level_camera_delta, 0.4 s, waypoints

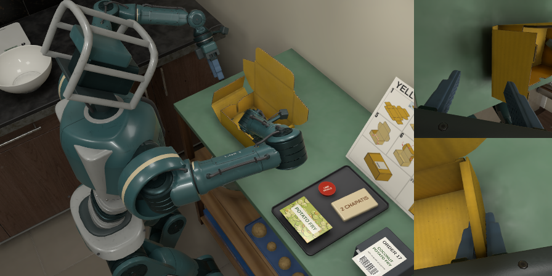R 118 1218 1042, 43 86 29, 57 0 -82, 10. L -71 1129 1308, 29 85 -45, 26 -52 -82, 62. Base. Camera 1243, -7 74 66, 100 10 0

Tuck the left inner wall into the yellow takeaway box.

R500503500500500499499 L501535494475479501500 B500500500
